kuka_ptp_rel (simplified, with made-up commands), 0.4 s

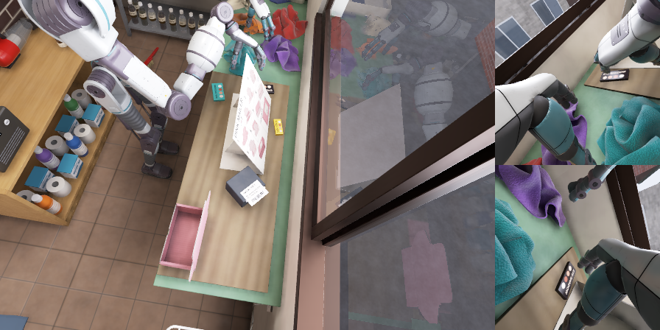R joints 40 -1 -62 105 -25 -111 26, 541 146 936, 15 -51 -85, 97 23 3, 113, tips 21 -8 153, 30 126 154, 6 124 155. L joints 12 47 4 118 64 -72 -17, 562 359 973, 7 -5 -100, -81 58 -9, 112, tips 21 8 153, 29 -124 155, 6 -124 154. Torso joints 550. Base. Camera 588 -882 1949, 3 44 -90, 98 15 11

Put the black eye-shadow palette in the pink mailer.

R: PTP_REL {A1 2.39, A2 1.27, A3 3.54, A4 -2.87, A5 8.84, A6 2.63, A7 1.26}
R: GRIP(119.0)
R: SET_thumb({thumb_x 0.1, thumb_y -13.2, thumb_z -5.9})
R: SET_index({index_x 0.1, index_y 9.9, index_z -5.3})
R: SET_middle({middle_x -0.1, middle_y 11.1, middle_z -5.2})
L: PTP_REL {A1 -0.07, A2 -0.01, A3 -0.01, A4 0.14, A5 -0.09, A6 -0.02, A7 0.10}
L: GRIP(112.2)
